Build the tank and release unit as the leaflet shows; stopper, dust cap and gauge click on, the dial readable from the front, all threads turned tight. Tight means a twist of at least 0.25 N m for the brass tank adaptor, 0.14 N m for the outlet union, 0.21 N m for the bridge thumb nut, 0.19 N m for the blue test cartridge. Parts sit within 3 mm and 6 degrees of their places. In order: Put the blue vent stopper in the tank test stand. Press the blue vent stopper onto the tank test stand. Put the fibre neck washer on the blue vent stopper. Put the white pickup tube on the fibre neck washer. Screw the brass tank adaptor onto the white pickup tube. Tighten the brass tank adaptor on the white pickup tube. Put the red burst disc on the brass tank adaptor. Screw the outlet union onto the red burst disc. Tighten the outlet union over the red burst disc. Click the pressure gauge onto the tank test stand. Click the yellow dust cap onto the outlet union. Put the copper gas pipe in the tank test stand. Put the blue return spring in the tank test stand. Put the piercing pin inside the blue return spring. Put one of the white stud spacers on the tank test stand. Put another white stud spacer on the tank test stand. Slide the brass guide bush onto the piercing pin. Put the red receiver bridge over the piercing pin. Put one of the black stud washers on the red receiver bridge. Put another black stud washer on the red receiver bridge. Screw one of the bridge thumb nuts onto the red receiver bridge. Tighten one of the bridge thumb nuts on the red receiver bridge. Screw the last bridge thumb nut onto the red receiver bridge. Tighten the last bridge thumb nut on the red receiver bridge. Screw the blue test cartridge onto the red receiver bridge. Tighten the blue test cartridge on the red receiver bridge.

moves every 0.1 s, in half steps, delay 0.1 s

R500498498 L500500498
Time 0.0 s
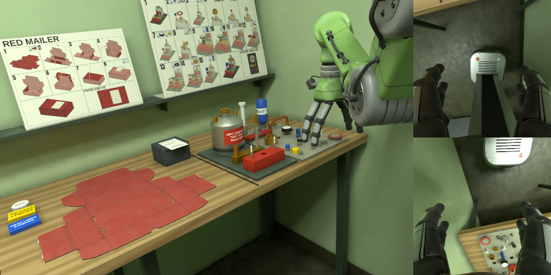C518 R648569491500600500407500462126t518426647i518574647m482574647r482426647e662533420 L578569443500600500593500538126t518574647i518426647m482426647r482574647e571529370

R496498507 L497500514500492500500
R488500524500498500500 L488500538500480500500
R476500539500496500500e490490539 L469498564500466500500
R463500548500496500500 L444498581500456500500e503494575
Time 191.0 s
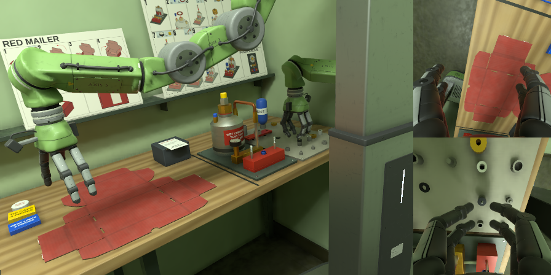C518 R580601538500600500564500423027t518479647i518521647m482521647r482479647e647539500 L417569407500600500426500568126t518574647i518426647m482426647r482574647e487512439

R502532501
R502524501
R502516501
hold
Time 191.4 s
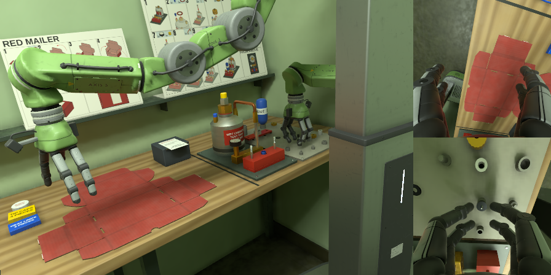C518 R580606538499600500564500423027t518479647i518521647m482521647r482479647e647540500 L417569407500600500426500568126t518574647i518426647m482426647r482574647e487512439

hold
hold
Rt500505500i500495500m500495500r500505500
R502500501500498500500m500490500
Rt500505500i500495500m500495500r500505500
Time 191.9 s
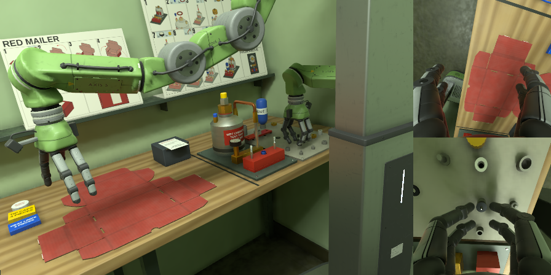C518 R580607538499600500564500423020t518482647i518518647m482517647r482482647e648540500 L417569407500600500426500568126t518574647i518426647m482426647r482574647e487512439

R502500501500498500500t500505500i500495500m500495500r500505500
Rt500505500i500495500m500497500r500505500
Rt500503499i500496499m500496499r500503499
R502502499500498500500t500508497i500488495m500490496r500509496
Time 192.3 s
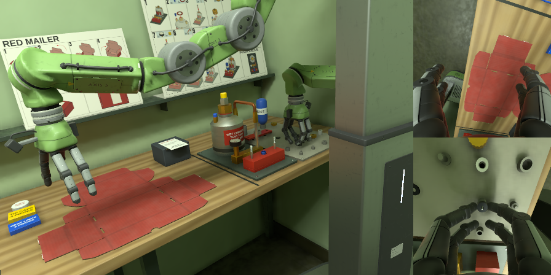C518 R580607538500600500565500424015t518485647i518516647m482512646r482487646e647540500 L417569407500600500426500568126t518574647i518426647m482426647r482574647e487512439

R502498499t500512494i500481491m500484492r500515493
R500476500t500513494i500480491m500485493r500515493
R495454496t500515493i500479491m500487494r500512494
R473442479t500515494
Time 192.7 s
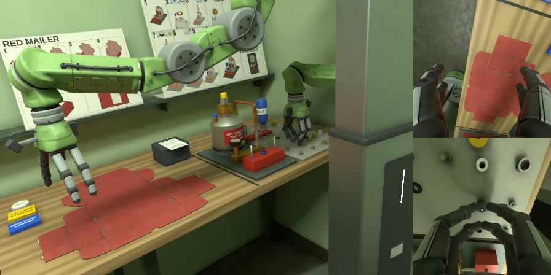C518 R580602538499600500565500424013t519486646i518515646m482505643r482493643e648540500 L417569407500600500426500568126t518574647i518426647m482426647r482574647e487512439

R447440460
R423440442
R409442434
R402446428
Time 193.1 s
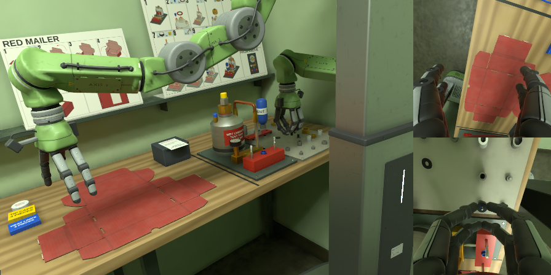C518 R566590527500600501565501424013t519486647i518515646m482504643r482493643e639539505 L417569407500600500426500568126t518574647i518426647m482426647r482574647e487512439

R404452424
R405470418
R410492415498502499500
R426520424
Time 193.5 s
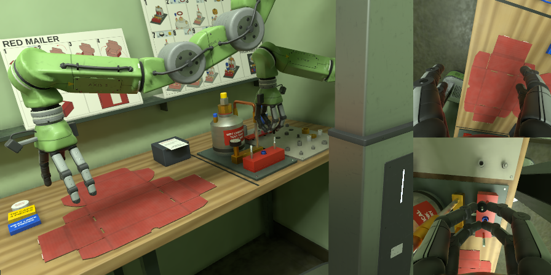C518 R546584510501600501565500424013t519486647i518515646m482504643r482493643e622537507 L417569407500600500426500568126t518574647i518426647m482426647r482574647e487512439

R447536441498502501500
R473544465
R489538486499502504500
R501524498
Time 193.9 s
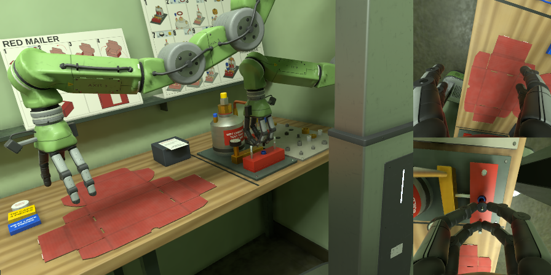C518 R538592502501600500564500423013t519486647i518515646m482504643r482493643e615539505 L417569407500600500426500568126t518574647i518426647m482426647r482574647e487512439

hold
hold
hold
R500500500
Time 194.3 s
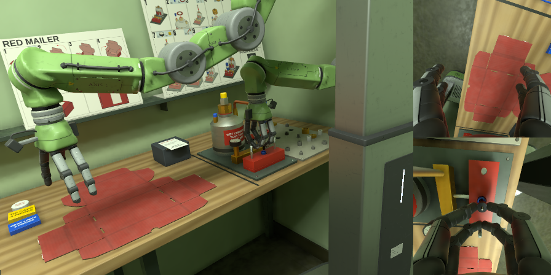C518 R539593502500600500564500423013t519486647i518515646m482504643r482493643e616539506 L417569407500600500426500568126t518574647i518426647m482426647r482574647e487512439

hold
R500502500
R500506500
R502508501
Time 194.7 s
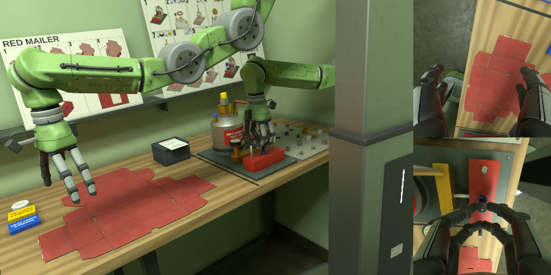C518 R538594502500600500564500423013t519486647i518515646m482504643r482493643e615539506 L417569407500600500426500568126t518574647i518426647m482426647r482574647e487512439

R502510501
R502512501
R502512499
R502510499
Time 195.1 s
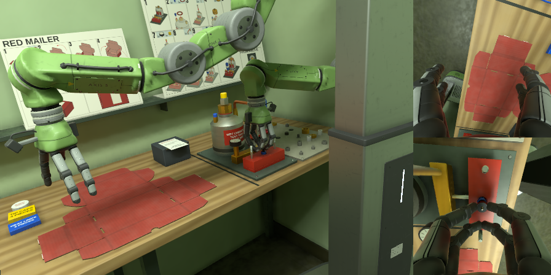C518 R538596502500600500564500423013t519486647i518515646m482504643r482493643e615540506 L417569407500600500426500568126t518574647i518426647m482426647r482574647e487512439

R502510501
R504510501
R504510501
R502506501
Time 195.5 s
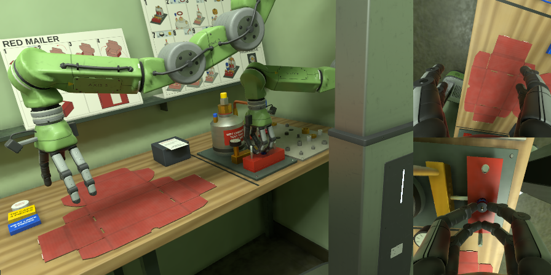C518 R538599502500600500564500423013t519486647i518515646m482504643r482493643e616540506 L417569407500600500426500568126t518574647i518426647m482426647r482574647e487512439

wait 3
Rt500507497i500489496m500494497r500506497
Rt500501500i500499500m500499500r500501500
R502500501500498500500t500499500i500501500m500501500r500499500
Rt500499500i500501500m500502500r500499500
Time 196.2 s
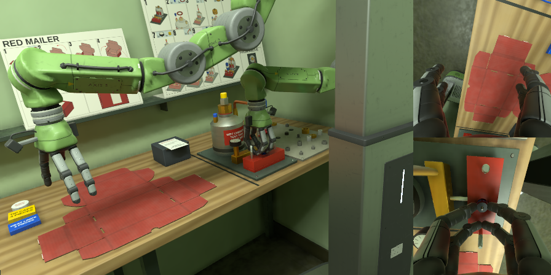C518 R538599502500600500564500423016t519485647i518516647m482506644r482492644e616540506 L417569407500600500426500568126t518574647i518426647m482426647r482574647e487512439

Rt500498500i500502500m500502500r500498500
R502498499500498500500t500497500i500502500m500502500r500498500
Rt500494499i500506499m500510501r500491501
R504496501i500504500m500512502r500490502
R507478504t500497500i500502500m500511502r500491502
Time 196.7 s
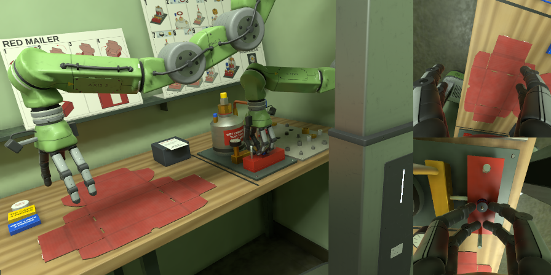C518 R538599502500600500565500424025t519480646i518521646m482512644r482486645e616540506 L417569407500600500426500568126t518574647i518426647m482426647r482574647e487512439

R516460509500502500500
R538452526500506500500r500497501
R565458542500510500500m500502501
R586470561500514500500
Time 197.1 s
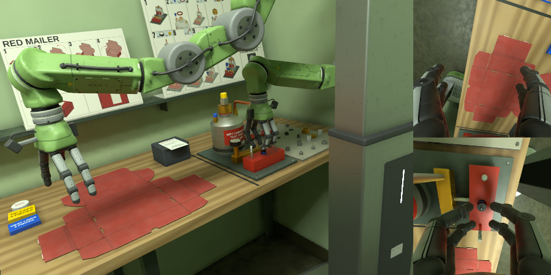C518 R543591505499600500563500422028t519478647i518522647m482520646r482480646e622539507 L417569407500600500426500568126t518574647i518426647m482426647r482574647e487512439

R599482573501516498500
R601498582501518498500
R599510583501516498500
R596522584501516498500
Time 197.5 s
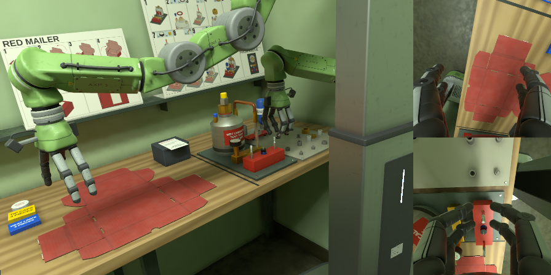C518 R562588520499600499554500416028t519478647i518522647m482521647r482479647e640539506 L418569407500600500426500568126t518574647i518426647m482426647r482574647e487512439

R593528588501518496500
R591534587501520496500
R589536587502520499500
R578536575502518499500
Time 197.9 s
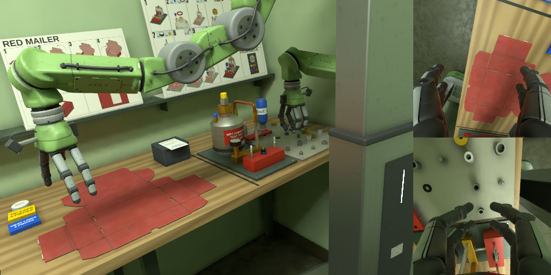C518 R581594538500600499543499410028t519478647i518522647m482521647r482479647e647539499 L417569407500600500426500568126t518574647i518426647m482426647r482574647e487512439

R564536558502516499500
R541534539502510499500
R523532521
R510520509502502499500
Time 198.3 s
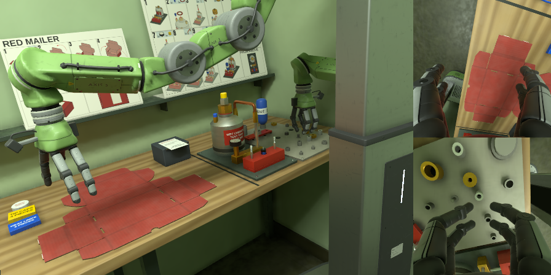C518 R591601549500600499534499406028t519478647i518521647m482521647r482479647e647540496 L417569407500600500426500568126t518574647i518426647m482426647r482574647e487512439

hold
hold
R502500501
R502502501
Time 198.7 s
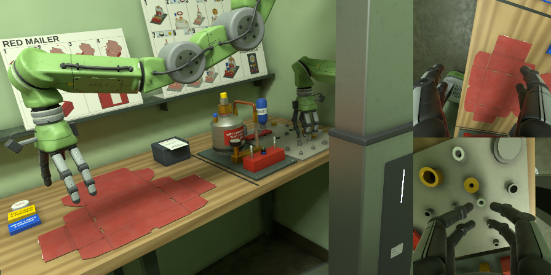C518 R592603549500600500534500406028t519478647i518521647m482521647r482479647e647540495 L417569407500600500426500568126t518574647i518426647m482426647r482574647e487512439

R502510501
R502518501
R502526501
R502528501
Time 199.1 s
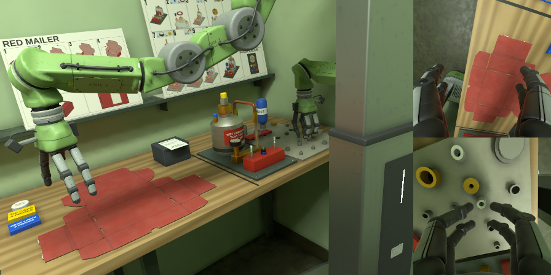C518 R592606549500600500534500406028t519478647i518521647m482521647r482479647e647541496 L417569407500600500426500568126t518574647i518426647m482426647r482574647e487512439

R502522501
R502514501
hold
hold
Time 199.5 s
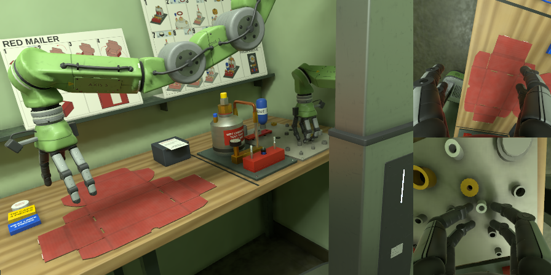C518 R592609549500600500534500406028t519478647i518521647m482521647r482479647e647541496 L417569407500600500426500568126t518574647i518426647m482426647r482574647e487512439

hold
R502500501502498501500t500506500i500494500m500494500r500505500
Rt500511500i500489500
Rt500505500i500495500m500494500r500505500
Rt500505500i500494500m500494500r500505500
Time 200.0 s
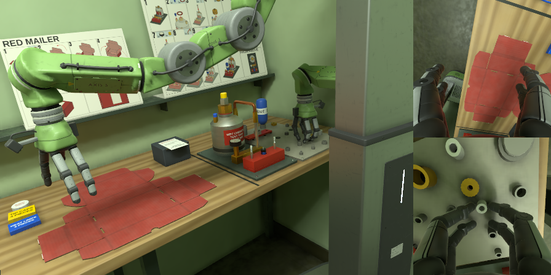C518 R592609549500600501535501406014t519485647i518515647m482517647r482483647e647541495 L417569407500600500426500568126t518574647i518426647m482426647r482574647e487512439

R502500501499498502500t500500499i500499500m500495500r500505500
Rt500504498i500494498m500496498r500503498
R502502501500498500500t500509496i500487494m500490495r500509495
R501498498t500514494i500480491m500484492r500515493
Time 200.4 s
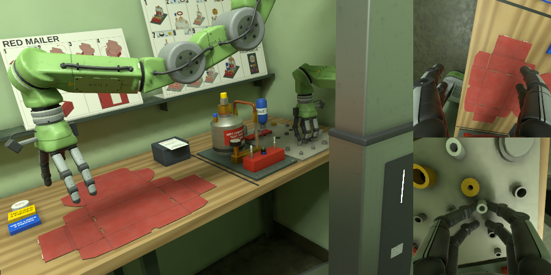C518 R592609549499600500535501406013t519485647i518515647m482511646r482488645e647541495 L417569407500600500426500568126t518574647i518426647m482426647r482574647e487512439

R497480495500502500500t500515494i500480491m500486493r500514494
R488462490500510500500i500480491
R468452474500524500500
R446452457498538499500
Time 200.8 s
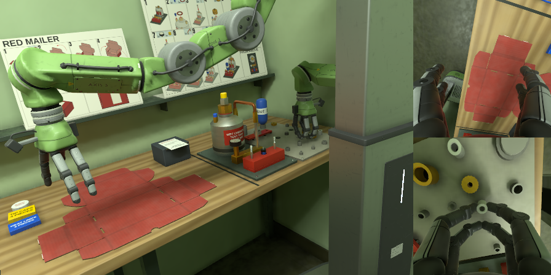C518 R590604548500600501531501405011t519487646i518514646m482505643r482494643e648541496 L417569407500600500426500568126t518574647i518426647m482426647r482574647e487512439

R427452443498548499500
R417452434498556501500
R412452430499558502500
R413454428498558501500
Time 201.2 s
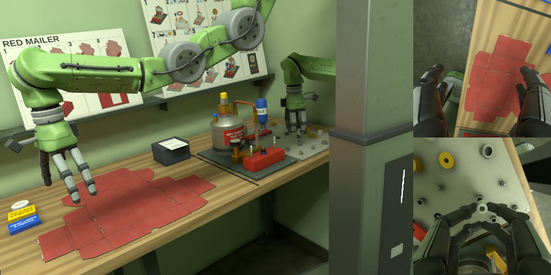C518 R575595536500600501497501400011t519487646i518514646m482505643r482494643e643541503 L417569407500600500426500568126t518574647i518426647m482426647r482574647e487512439

R413454428498558501500
R415452429498558501500
R424460438498552501500
R438474448498542501500
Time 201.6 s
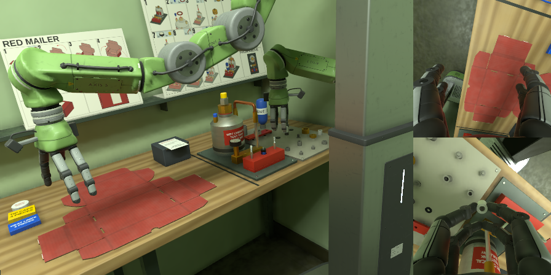C518 R557585521500600501458501409011t519487646i518514646m482505643r482494643e630541507 L417569407500600500426500568126t518574647i518426647m482426647r482574647e487512439

R461496468498528499500
R482512484498514499500
R495514494498506501500
hold
